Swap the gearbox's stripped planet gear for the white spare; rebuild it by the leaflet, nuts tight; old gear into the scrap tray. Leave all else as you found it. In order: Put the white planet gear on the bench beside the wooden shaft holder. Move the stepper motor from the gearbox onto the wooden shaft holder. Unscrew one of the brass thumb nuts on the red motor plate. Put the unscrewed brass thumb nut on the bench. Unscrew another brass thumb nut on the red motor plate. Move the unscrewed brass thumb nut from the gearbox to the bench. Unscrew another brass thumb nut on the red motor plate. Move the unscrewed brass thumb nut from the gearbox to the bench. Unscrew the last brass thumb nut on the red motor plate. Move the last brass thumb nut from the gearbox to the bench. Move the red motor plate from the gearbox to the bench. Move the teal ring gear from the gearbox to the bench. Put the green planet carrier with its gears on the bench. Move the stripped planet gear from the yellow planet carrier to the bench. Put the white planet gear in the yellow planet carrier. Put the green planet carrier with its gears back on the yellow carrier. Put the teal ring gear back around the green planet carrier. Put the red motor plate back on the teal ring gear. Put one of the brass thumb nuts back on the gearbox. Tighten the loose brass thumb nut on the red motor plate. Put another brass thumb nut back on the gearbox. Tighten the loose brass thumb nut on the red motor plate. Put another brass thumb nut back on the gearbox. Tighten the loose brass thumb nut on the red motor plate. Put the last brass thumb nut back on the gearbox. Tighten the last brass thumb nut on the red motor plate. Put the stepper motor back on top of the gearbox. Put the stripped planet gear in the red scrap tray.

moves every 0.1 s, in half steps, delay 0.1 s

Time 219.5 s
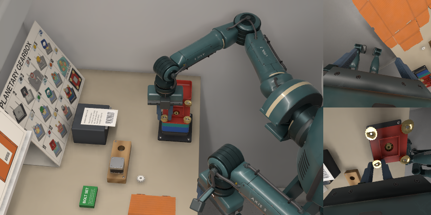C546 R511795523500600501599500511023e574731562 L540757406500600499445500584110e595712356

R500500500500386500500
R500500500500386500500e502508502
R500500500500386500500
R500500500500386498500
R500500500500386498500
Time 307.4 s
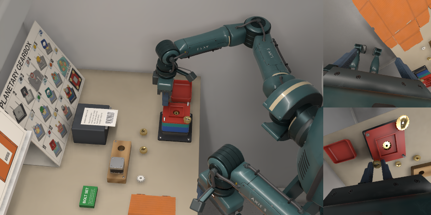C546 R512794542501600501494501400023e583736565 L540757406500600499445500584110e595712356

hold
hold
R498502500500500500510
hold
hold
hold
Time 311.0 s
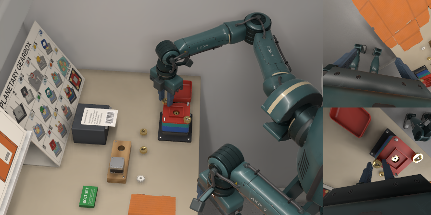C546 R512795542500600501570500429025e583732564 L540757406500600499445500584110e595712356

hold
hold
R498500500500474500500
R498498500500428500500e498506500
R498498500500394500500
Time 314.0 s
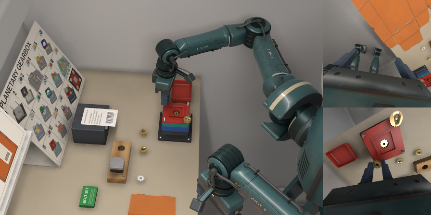C546 R512794542500600501476501403023e583736565 L540757406500600499445500584110e595712356

R500480498
R502462490500506500500
R504460460500530500500
R507468428500554500500
R508484408500566500500
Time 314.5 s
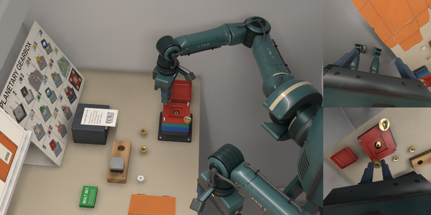C546 R512787536500600501461501408023e582736564 L540757406500600499445500584110e595712356

R509500401500572498500e455506490
R509518401500572500500e451512488
R509530403500566500500
R510540407498562500500
R510546411500560500500
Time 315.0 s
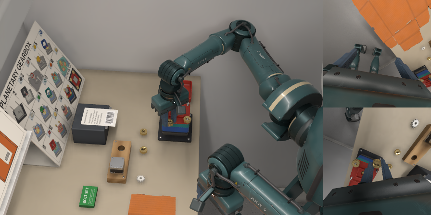C546 R515790510500600502415501448023e570737562 L540757406500600499445500584110e595712356

R508550410500560502500
R508550410500560502500
R508548412498560502500
R510548413498558500500
R508550426500554500500
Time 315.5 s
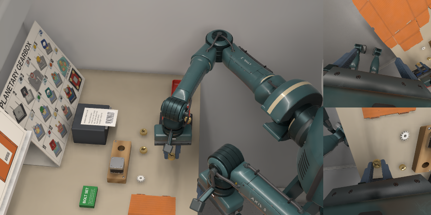C546 R517803486500600501400500501023e553741553 L540757406500600499445500584110e595712356

R505552444500548502500
R502544468498534502500
R502532490498516500500
R500518500500506500500
hold
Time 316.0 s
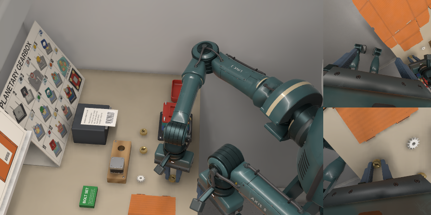C546 R518814476499600501405499531023e543747545 L540757406500600499445500584110e595712356

hold
hold
R500506502500500500513
hold
hold
R500498500
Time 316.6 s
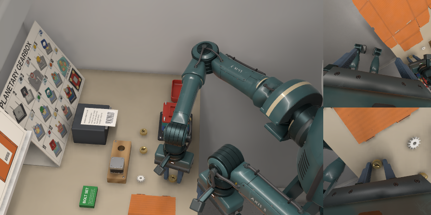C546 R518815476499600501405499532036e543747545 L540757406500600499445500584110e595712356

R500494500
R500476504500508500500
R503458512500524500500
R507450530500560500497
R512452545500594500500
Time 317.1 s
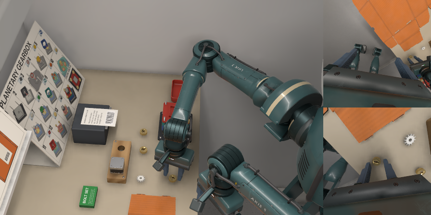C546 R518810477499600501408499539036e544746546 L540757406500600499445500584110e595712356

R515460553500610500500
R515470555500614500500
R515476555500614500500e556484537
R515476557500616500500e560488531
R515474555500616500500e562488531
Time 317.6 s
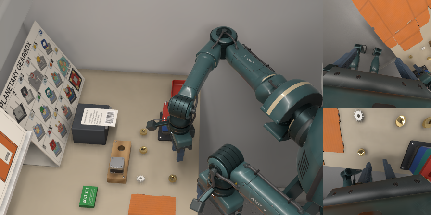C546 R522800491500600501481499598033e558739556 L540757406500600499445500584110e595712356

R515474555502616500500e559488527
R513474555502616500500
R515476555500616500500
R513476557500614500500
R515476557500614500500e561492513
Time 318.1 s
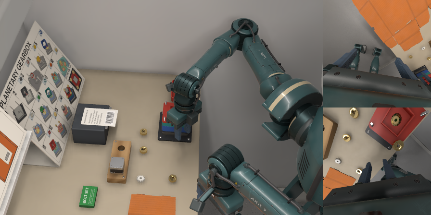C546 R526793506500600501578500562033e575736563 L540757406500600499445500584110e595712356

R513480557502614500500e555496509
R513486553500608500500
R510500542500586500500
R507512526500562500500
R503512512502532500500
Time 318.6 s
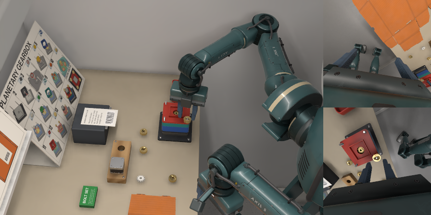C546 R529789520500600501595500469033e589733565 L540757406500600499445500584110e595712356

hold
R500500500500500500500
R500500498
R500502498
R500508500500500500500
R500514500500502500500
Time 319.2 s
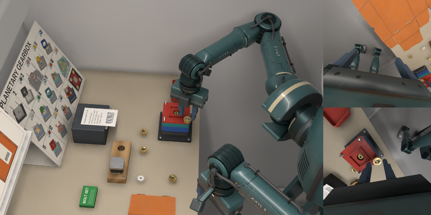C546 R530791521500600501590501456033e590732565 L540757406500600499445500584110e595712356

R500518500
R500518500500502500500
hold
hold
R500500500
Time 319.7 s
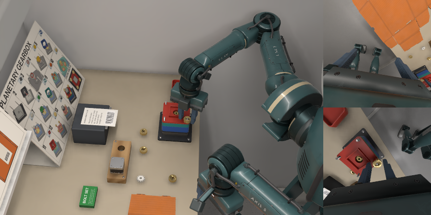C546 R530795521500600501589501455033e590732565 L540757406500600499445500584110e595712356

R500500500500500500480e502506502
Re502506502
hold
hold
hold
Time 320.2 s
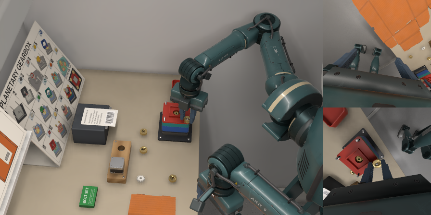C546 R530795521500600501589500455023e590733565 L540757406500600499445500584110e595712356

hold
R500500500500452500500
R500500500500406500500e500504500
R500500500500388500500
R500500500500388498500e496508500
R500500500500386498500
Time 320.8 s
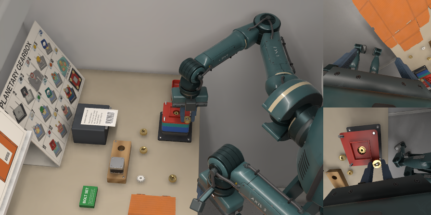C546 R530795521500600501598500518023e590733565 L540757406500600499445500584110e595712356

R498500500500386500500
R498500500500386500500e500502500
R498500500500386500500
R498500500500386500500e502508502
R498500500500386500500
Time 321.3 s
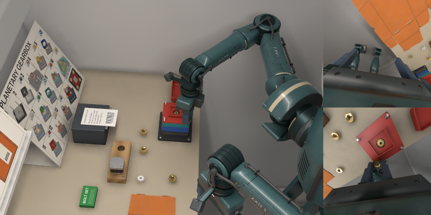C546 R530795521500600501532499595023e590734565 L540757406500600499445500584110e595712356

R498500500500386498500
R498500498500388498500e498508502
R498500498500386500500
R498500498498386500500
R498500498498386500500e500504500
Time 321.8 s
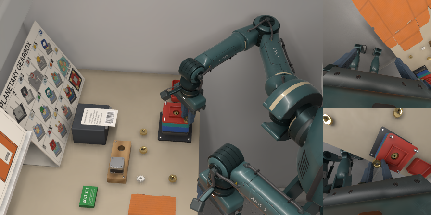C546 R530795522500600501433499575023e590735565 L540757406500600499445500584110e595712356

R498500498498386500500
R498500498498386498500
R498500498498386498500e498504500
R498500498498386498500
R498500498498386500500e496508498
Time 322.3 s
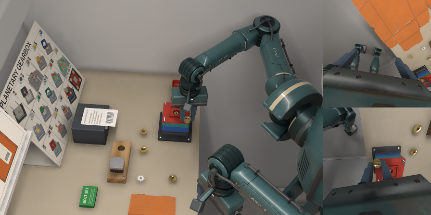C546 R530795522500600501402500478023e590735565 L540757406500600499445500584110e595712356

R500500498500386500500
R500500498500386500500
R500500498500386500500e496506498
R500500498500386498500
R500500498500386498500
